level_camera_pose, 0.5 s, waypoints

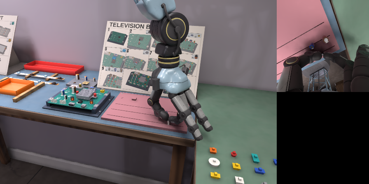R 103 363 552, 8 99 -7, 70 -11 -70, 3, tips 0 -15 158, 30 116 165, 0 11 160, -30 119 162. Camera 379, 1 43 90, 100 -2 0
R526591388508599493570489430003t500500500i500500500m500500500r500500500

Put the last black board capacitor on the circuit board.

R526589388508599493570489430001t500501499i500505495m500499500
